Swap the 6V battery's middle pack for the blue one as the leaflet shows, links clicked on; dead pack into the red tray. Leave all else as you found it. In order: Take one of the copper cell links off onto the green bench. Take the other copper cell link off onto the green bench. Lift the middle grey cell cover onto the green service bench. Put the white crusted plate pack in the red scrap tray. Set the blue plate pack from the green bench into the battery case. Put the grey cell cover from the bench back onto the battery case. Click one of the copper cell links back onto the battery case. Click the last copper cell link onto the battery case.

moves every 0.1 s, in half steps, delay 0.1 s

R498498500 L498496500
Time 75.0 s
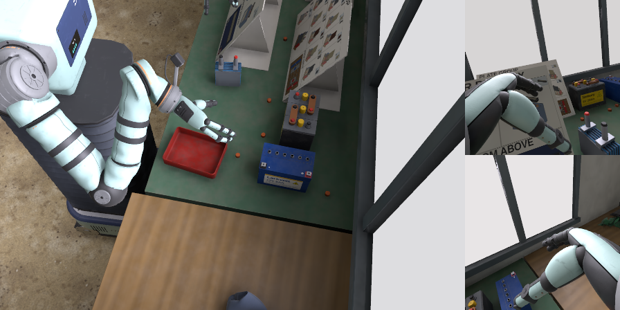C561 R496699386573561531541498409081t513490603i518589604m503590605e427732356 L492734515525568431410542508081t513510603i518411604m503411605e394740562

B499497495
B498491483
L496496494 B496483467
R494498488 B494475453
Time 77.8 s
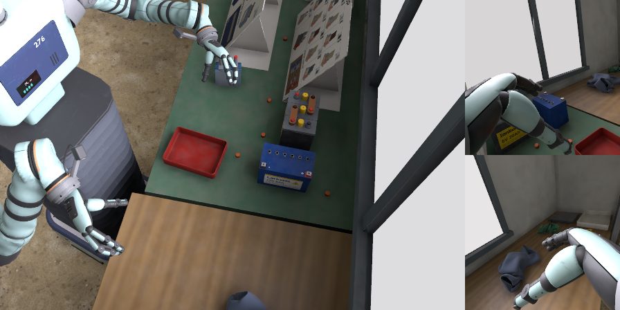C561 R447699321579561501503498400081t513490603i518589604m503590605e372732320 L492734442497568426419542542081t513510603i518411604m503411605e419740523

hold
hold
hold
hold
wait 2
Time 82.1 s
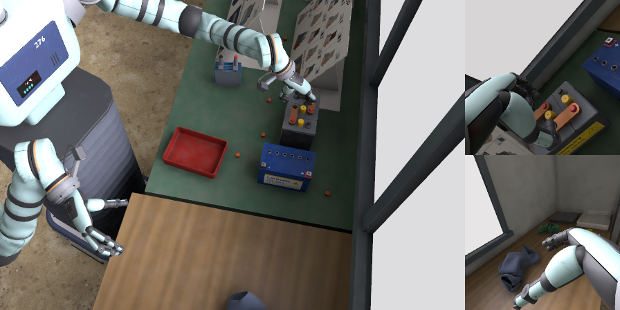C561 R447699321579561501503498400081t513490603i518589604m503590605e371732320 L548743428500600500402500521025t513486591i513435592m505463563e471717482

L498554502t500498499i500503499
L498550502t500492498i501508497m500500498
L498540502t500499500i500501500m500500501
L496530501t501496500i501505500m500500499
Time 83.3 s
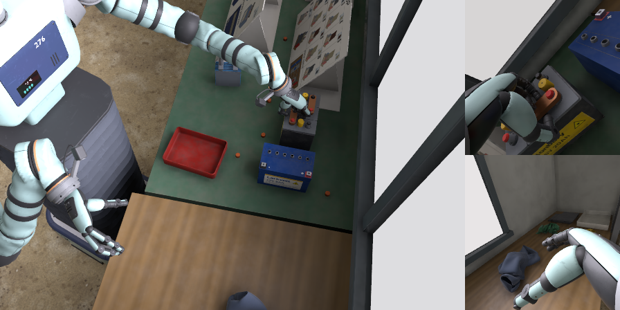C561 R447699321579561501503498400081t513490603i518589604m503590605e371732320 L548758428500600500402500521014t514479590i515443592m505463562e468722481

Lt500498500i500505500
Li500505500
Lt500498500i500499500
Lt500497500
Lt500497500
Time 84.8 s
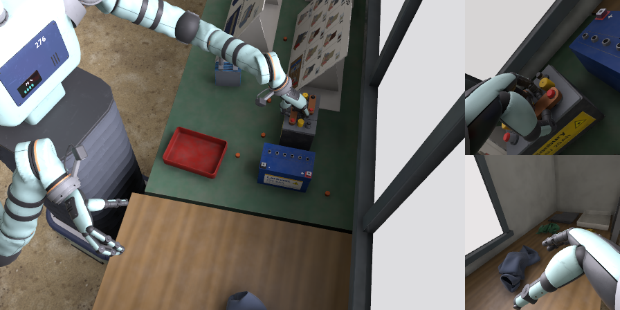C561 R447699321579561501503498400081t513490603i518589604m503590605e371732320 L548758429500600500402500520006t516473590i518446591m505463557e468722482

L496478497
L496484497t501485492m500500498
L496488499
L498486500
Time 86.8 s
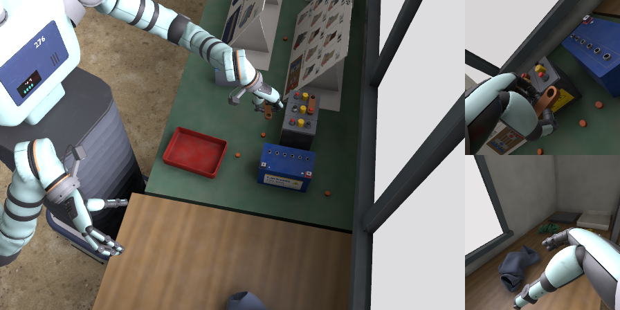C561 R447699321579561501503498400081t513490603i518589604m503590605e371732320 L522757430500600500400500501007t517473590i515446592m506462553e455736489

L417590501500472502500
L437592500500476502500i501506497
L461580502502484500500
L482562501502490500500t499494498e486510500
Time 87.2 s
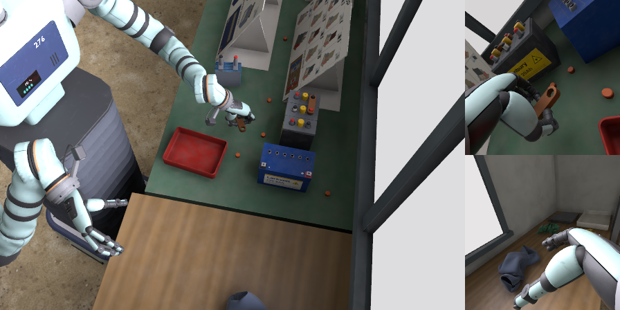C561 R447699321579561501503498400081t513490603i518589604m503590605e372732320 L507777430500600500402500481007t517473590i515446592m506462553e443746489

L492544501
L498530502t500495498i501505497
L498514502t500498499i500502499
Lt501500500i500499500
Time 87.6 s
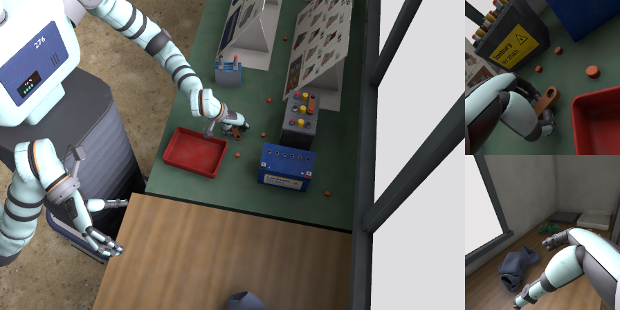C561 R447699321579561501503498400081t513490603i518589604m503590605e372732320 L505787430500600501402500478007t517474590i515446591m506462553e443746489

Lt501501500
Lt500502500i500498500
L500498500t500503500i500498500
Lt499505501i499494500m500500501
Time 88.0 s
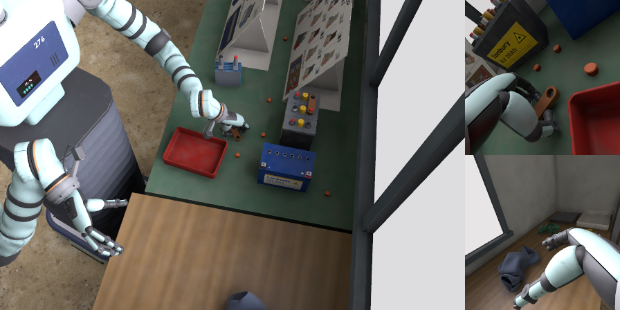C561 R447699321579561501503498400081t513490603i518589604m503590605e372732320 L505787430500600500402500478010t517476590i515444591m506462553e443746489

Lt498508501i499490500m500501505
Lt497507501i498490500m500502506
Lt497506501i499493500m500501506
Lt497504500i499496500m500500505
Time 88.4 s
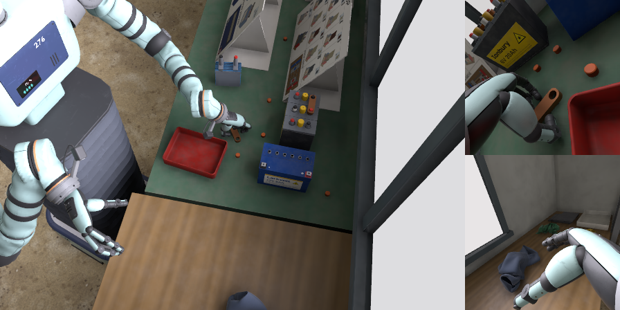C561 R447699321579561501503498400081t513490603i518589604m503590605e372732320 L505787430500600500402500478022t515483591i513435591m506464558e443746489

Lt498503499i500499500
L498498502t499501499
Lt500496499i500504500
Lt501492499i501507499m500500497
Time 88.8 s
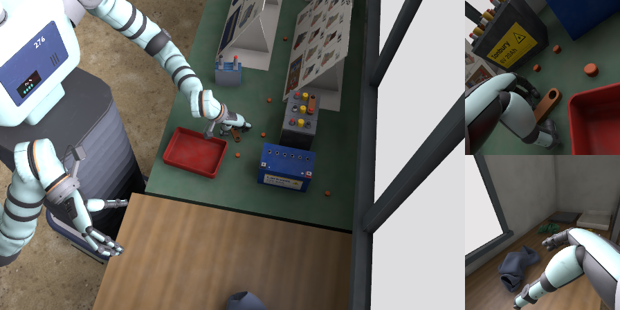C561 R447699321579561501503498400081t513490603i518589604m503590605e372732320 L505787430500600500402500478025t513486590i513433591m506464562e443746489

Lt501491498i501508498
Lt501494499
L498494500t499508501i499495501m500500503
L498482500i499494502
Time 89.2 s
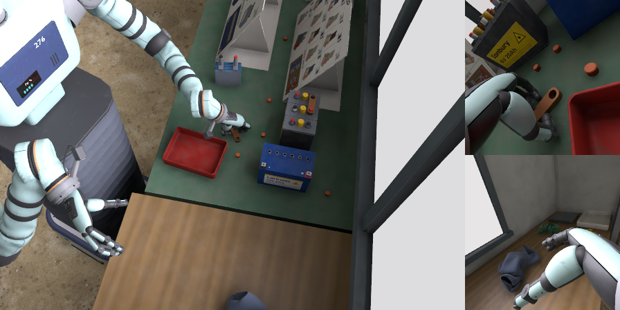C561 R447699321579561501503498400081t513490603i518589604m503590605e372732320 L505787430500600500402500478013t514477589i514441589m506464559e443746489

L500464502
L504442503500504500500t500503500
L512424502500508500500e520488499
L530410505500512500500e536474500
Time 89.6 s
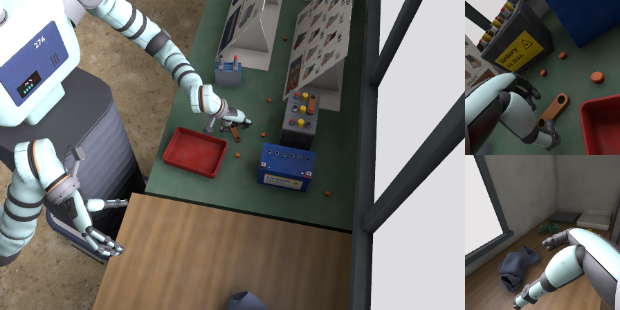C561 R447699321579561501503498400081t513490603i518589604m503590605e372732320 L506777430500600500402500480025t513487590i513435591m506463562e444745489

L551402508500518500500e551464500
L573406511500522500500e561450501
L591416514500524500500e566438502
L603428516500524500500e566430502
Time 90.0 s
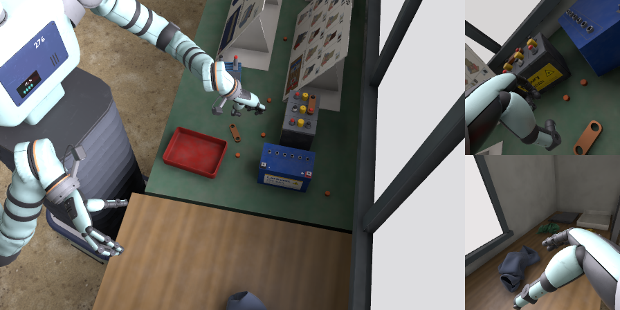C561 R447699321579561501503498400081t513490603i518589604m503590605e371732320 L520757432500600500400500495026t513487590i513435591m506463563e457734489

L609442517500524500500
L613454517498524500500
L611466517498520498500
L597480515499516496500
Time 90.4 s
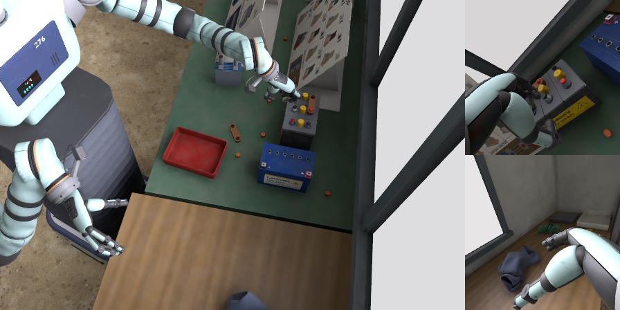C561 R447699321579561501503498400081t513490603i518589604m503590605e371732320 L545746435499600500401498513026t513487590i513435591m506463563e470719486

L581492512501512496500
L555504510500508498500
L531510507
L514508504
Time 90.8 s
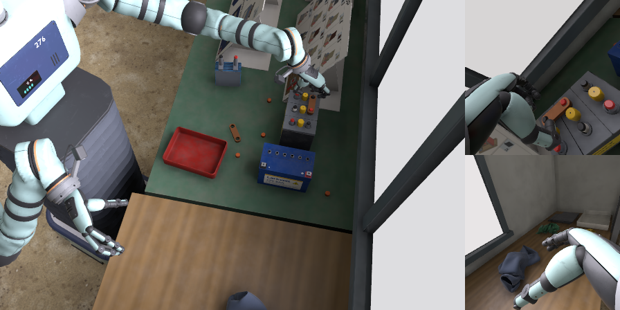C561 R447699321579561501503498400081t513490603i518589604m503590605e371732320 L561745437499600500402499521026t513487590i513435591m506463563e475710478

L502502502501500496500
hold
hold
L498512500t500498500i500503500
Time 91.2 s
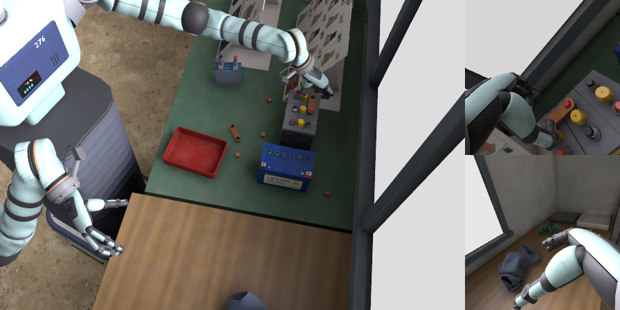C561 R447699321579561501503498400081t513490603i518589604m503590605e371732320 L562747438500600500402500521026t513487590i513435591m506463563e475710478

L498528500t500499500i500502500
L498536500t501494499i501507498m500500498
L498540502t501497500i500502500m499500500
L496536501t501496500i501505499m500500499
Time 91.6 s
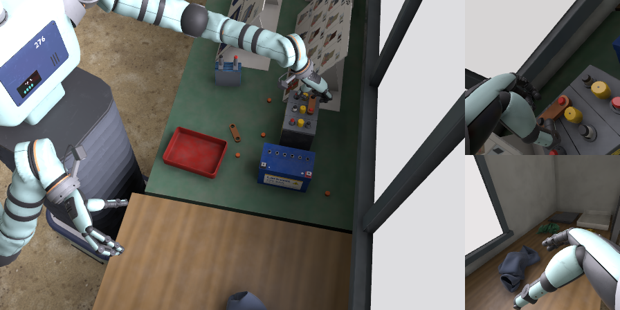C561 R447699321579561501503498400081t513490603i518589604m503590605e371732320 L562754438500600500402500521020t513484590i514439590m506463562e474713477

L496524501t500501501i500498501m500500501
L496510499t500499500i500502500
L496500499t500501500i500498501
Li500498501
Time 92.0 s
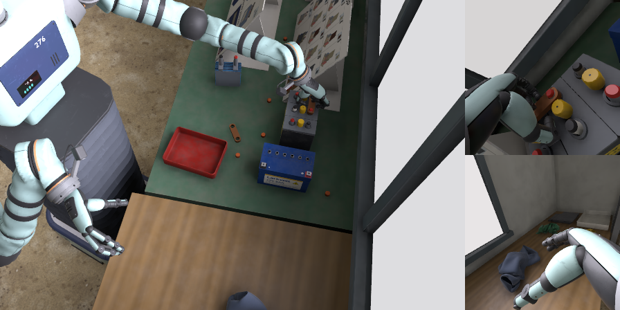C561 R447699321579561501503498400081t513490603i518589604m503590605e371732320 L562759438500600500402500521018t514482590i514440591m505463562e473714476

Lt500498500i500502501
Lt500495500i500504500
Li500505500
Lt501496500i501505500
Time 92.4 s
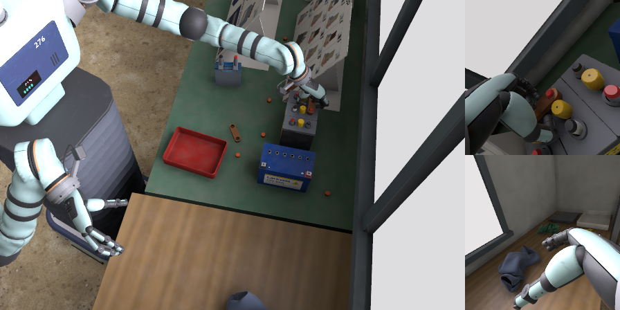C561 R447699321579561501503498400081t513490603i518589604m503590605e371732320 L562759438500600500402500521013t514479590i514443591m505463562e473714476

Li501504500
Lt500498500i500500501
Lt500498500
Lt500497500
Lt500497500
Lt500498500
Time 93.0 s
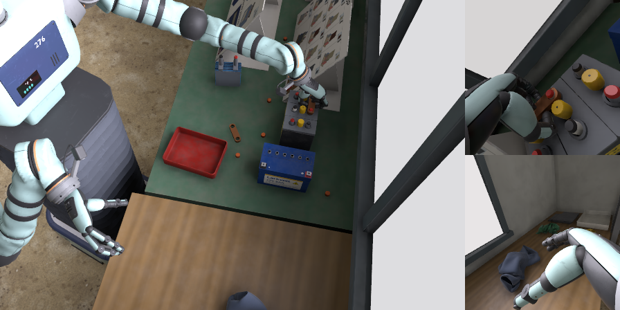C561 R447699321579561501503498400081t513490603i518589604m503590605e371732320 L562758438500600500402500521008t514474591i515445592m505463562e473714477

Lt500496498i501506498m500500499
Lt501490494i502512494m500500497
Lt502485492i503516491
L498492500i503515492m500500497
L496486499m500500497
L496482499
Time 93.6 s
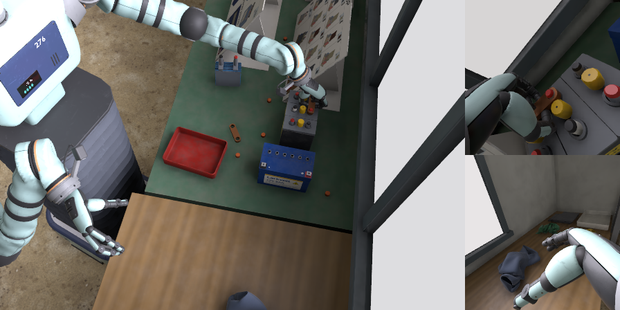C561 R447699321579561501503498400081t513490603i518589604m503590605e371732320 L562759438500600500402500521006t515473590i515447591m505463559e473714477

L496480499m500500497
L496478499t502485492
L496486501
L498488502m500500498
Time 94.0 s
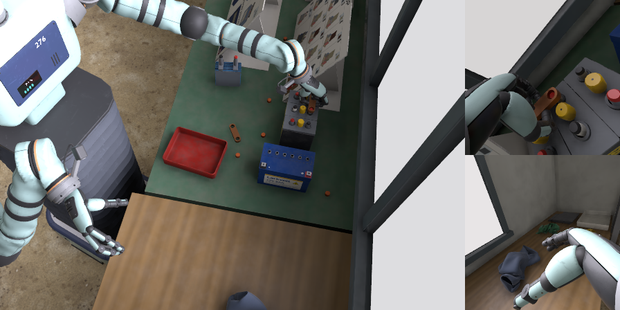C561 R447699321579561501503498400081t513490603i518589604m503590605e371731320 L562756438500600500402500521006t515473590i515447591m505463556e474713477

L498486500
L498480500
L496474501m500499498
L496466501
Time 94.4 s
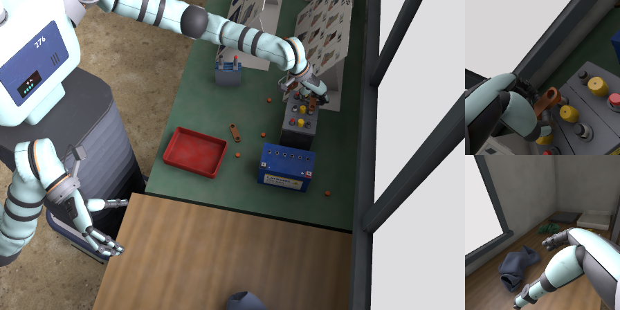C561 R447699321579561501503498400081t513490603i518589604m503590605e371732320 L562753438500600500402500521006t515473590i515447591m505463554e474712478

L496462501
L496474499
hold
L498496500
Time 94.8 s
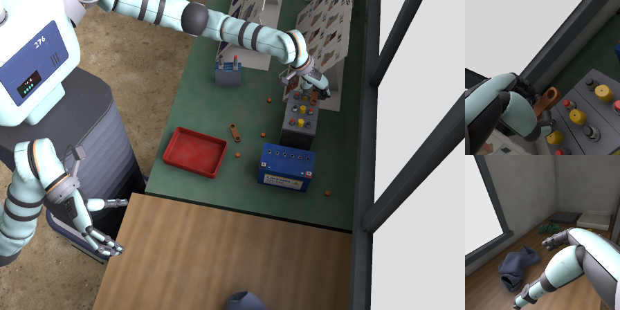C561 R447699321579561501503498400081t513490603i518589604m503590605e371732320 L562747438500600500402500521006t515473590i515447591m505462552e475711478

hold
L494494501t501487493i503513493
L483490504t501489494i502512494
L469488505t501491495i501510495
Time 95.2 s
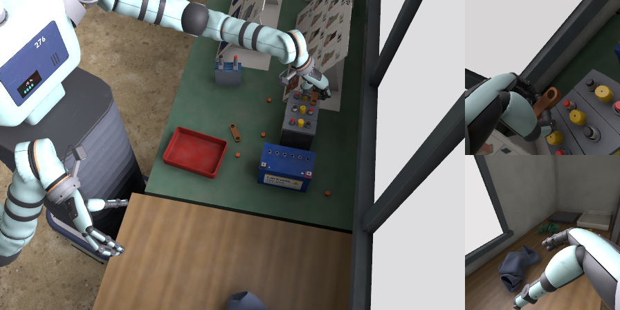C561 R447699321579561501503498400081t513490603i518589604m503590605e371732320 L562747438500600500402500521006t515473590i517447591m505462552e474712480

L446494510t501492496
L425504515i501508496
L404514518500502502500t501492497
L389524521t501493497i500507497e448548575
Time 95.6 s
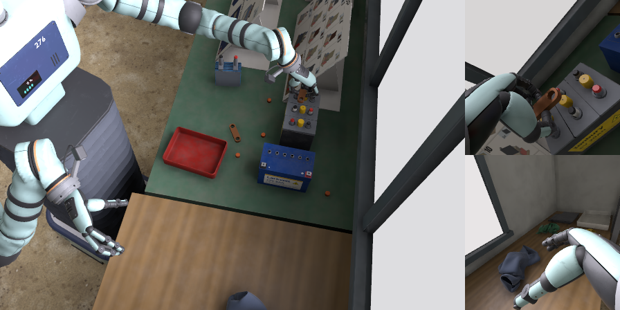C561 R447699321579561502503498400081t513490603i518589604m503590605e371732320 L549748440501600500402501522007t514474590i516447591m505462552e467722492

L381532522e440544576
L379538522
L382546520500502502500
L384554521
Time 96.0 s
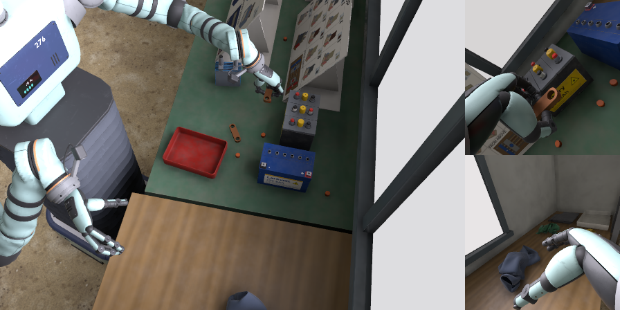C561 R447699321579561501503498400081t513490603i518589604m503590605e372732320 L523756445501600500403501522007t515474590i515447591m505462552e452731508

L389560521t501493498
L396566518
L413572515
L433574512500502502500t501493497i501506497
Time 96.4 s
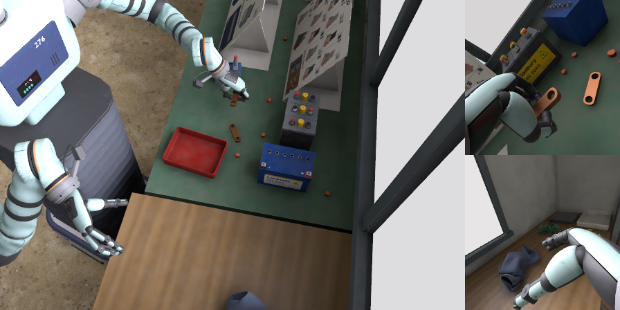C561 R447699321579561501503498400081t513490603i518589604m503590605e372732320 L500770450501600500403501523007t515474590i515447591m505462552e434738518

L458564508
L479552503
L492540501
L496528499t501495498i501505498
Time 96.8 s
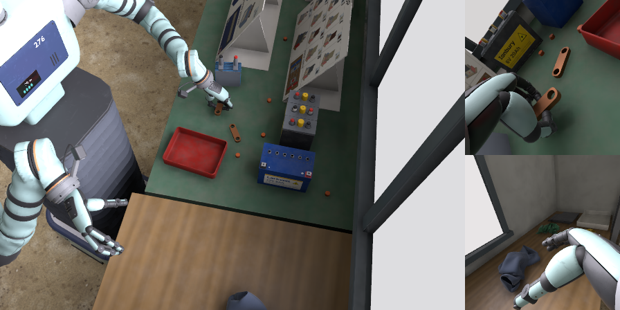C561 R447699321579561501503498400081t513490603i518589604m503590605e372732320 L492784451500600500403500524007t515474590i515447591m505462552e427741519

L498514500t500498499i500502499
L498502502t500501500i500499500
Lt500501500
Lt500502500i500498500
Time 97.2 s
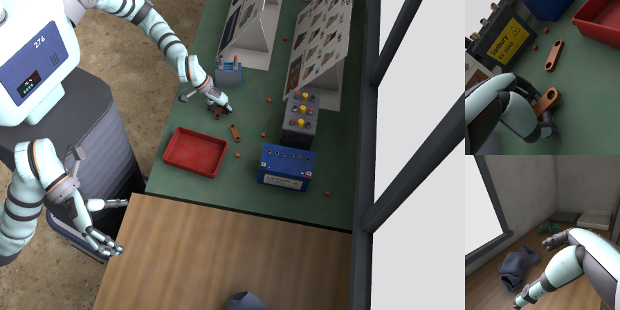C561 R447699321579561501503498400081t513490603i518589604m503590605e372732320 L492787451500600500403500524009t515475590i515446591m505462552e427741518

Lt500503500i500497500
Lt499506500i499493500m500500502
Lt498509500i498490500m500501505
Lt498509500i498490500m500502506
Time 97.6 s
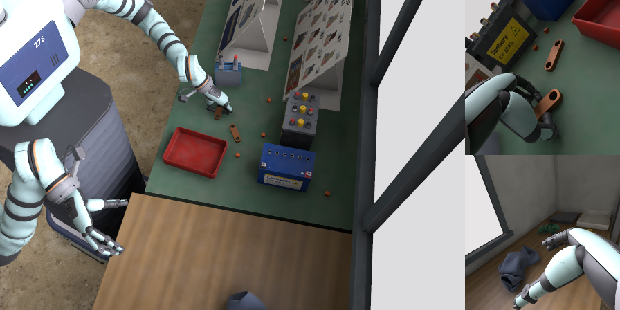C561 R447699321579561501503498400081t513490603i518589604m503590605e372732320 L492787451500600500403500524016t514480590i515441591m505462553e427741518

Li499492500m500501506
Lt500501500i499495501m500500505
Lt500500501i500500501m500499504
Lt500497500i500505500m500499501
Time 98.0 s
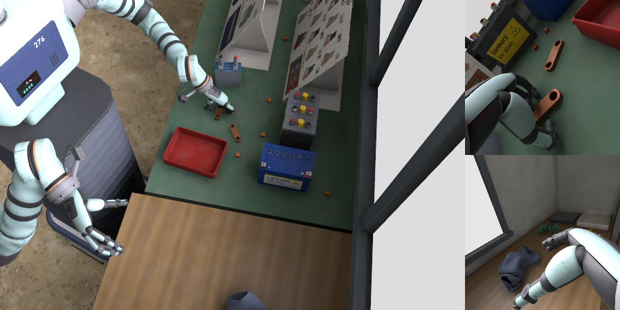C561 R447699321579561501503498400081t513490603i518589604m503590605e372732320 L492787451500600500403500524026t513487590i513433591m505464561e427741518

Lt500494499i501508499m500500497
Lt501493499i501509499m500500497
Lt501494499i501506499m500500497
Li500502500m500500497
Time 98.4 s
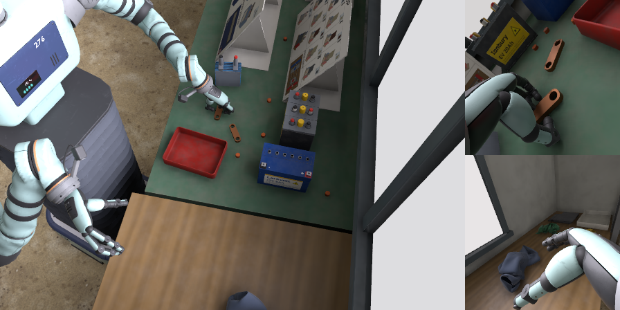C561 R447699321579561501503498400081t513490603i518589604m503590605e372732320 L492787451500600500403500524016t513481590i514442590m505463559e427741518

L498486500t500499501i500499501m500500498
L498470500t500507504i499492505m500500501
L504448501498492502500t499513506i499487506m500500505
L512426498491482503500t499515506i499486505
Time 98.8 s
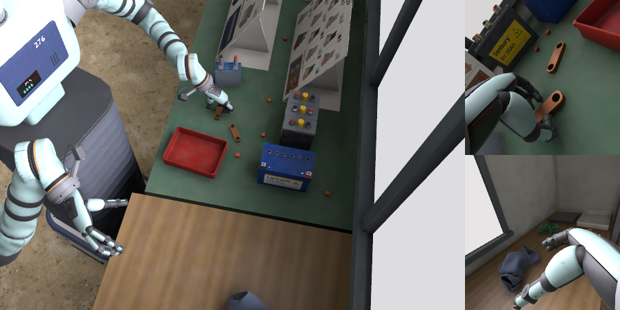C561 R447699321579561501503498400081t513490603i518589604m503590605e372732320 L492783451500600500403500523019t514482592i514438593m505463558e428741518

L534414491486470502500t499512504i499489504e529504472
L561412483480458501500e546510448
L584420479476448498500e556514428
L597436476472442496500
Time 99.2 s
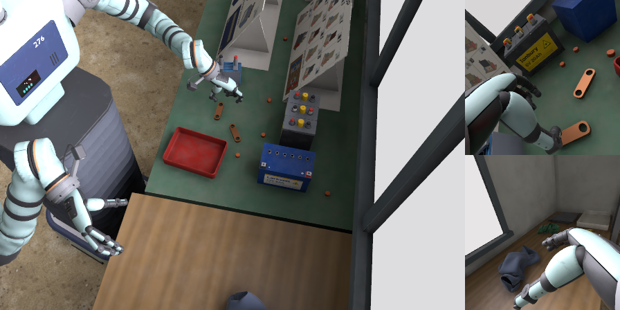C561 R447699321579561501503498400081t513490603i518589604m503590605e372732320 L503765448500599486400500496040t513496597i513425598m505463562e437743508

L603446473471438491500
L604454471472438488500
L606456472474440484500
L608456470477440480500e562470414
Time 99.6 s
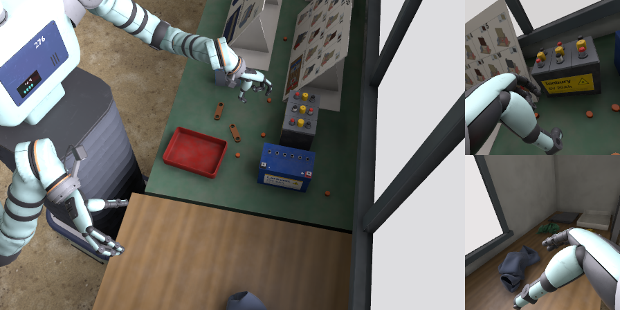C561 R447699321579561501503498400081t513490603i518589604m503590605e372732320 L527754442516593468412499452040t513497597i513424599m505463562e449742487

L602458469483446481500e560458422
L589460473486458484500e555454434
L568464480492472487500
L546470489496482489500
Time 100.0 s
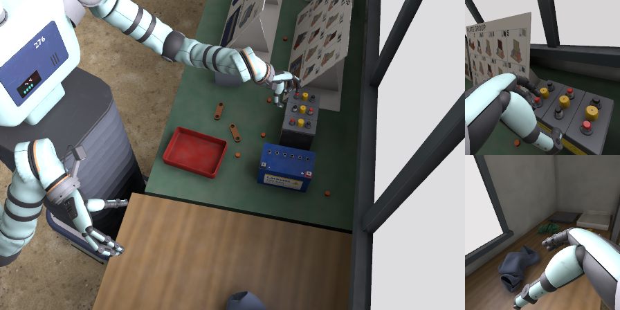C561 R447699321579561501503498400081t513490603i518589604m503590605e372732320 L549745435538586466435499424040t513497597i513424599m505463562e460733472

L527478494497490491500
hold
hold
hold
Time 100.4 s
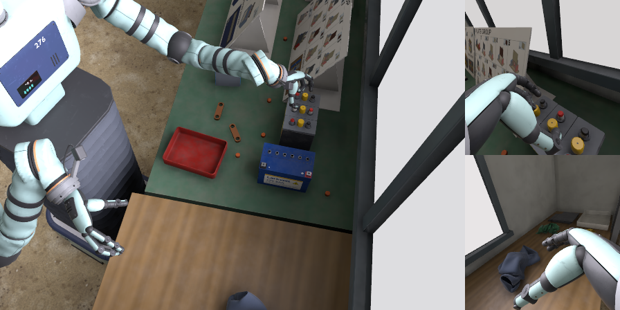C561 R447699321579561501503498400081t513490603i518589604m503590605e372732320 L554742434543584467440500420040t513497597i513424599m505463562e463730470

hold
Lt500501501i500499501m500500501
Lt500503503i502496503m499499510
Lt501508506i504491506m499491527
Lt501511505i505489504m499468539
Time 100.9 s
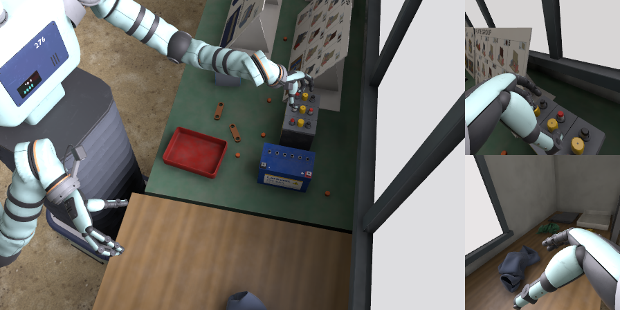C561 R447699321579561501503498400081t513490603i518589604m503590605e372732320 L554742434544584467440500420048t513501601i514419602m504463574e463730470

Lt503510503i505492502m501450531
Lt500505501m501462515
Lt499502500i502499500m501476502
Lm500490499
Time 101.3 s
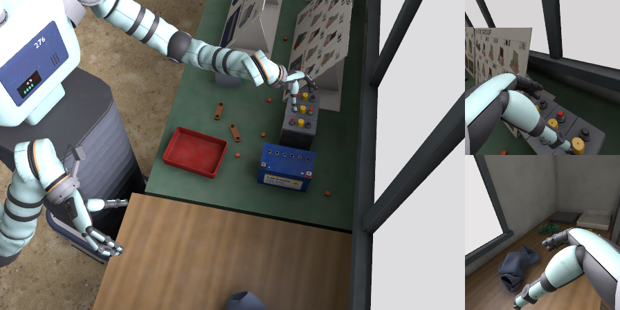C561 R447699321579561501503498400081t513490603i518589604m503590605e372732320 L554742434544584467440500420081t514510604i519410604m505416606e463730470

hold
L498498500t499495501i501505501m500507500
L500502500t500489501i501510501m500512500
L500506500t500487501i500511500m500512500
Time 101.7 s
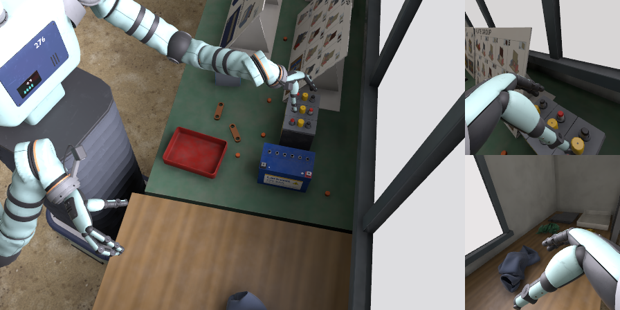C561 R447699321579561501503498400081t513490603i518589604m503590605e372732320 L555743433544584467440500420075t513505604i520418606m505418605e463730470

L500508502t500488500m500512500
L498510502t500489500i500507499m500512500
L498510500t500489500i500511500m500512500
L498508500t500488500i500512500m500511500
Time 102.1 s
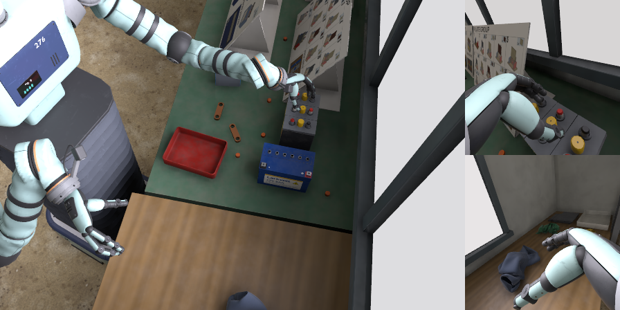C561 R447699321579561501503498400081t513490603i518589604m503590605e372732320 L555745433544584467440500420047t513491605i520430605m505433605e462731470

L498508502t500490500i500511500m500505500
L498510502t500497500i500505500m500504500
L498508500i500501500m500501500
L498508500t500497499i500502499m500504499
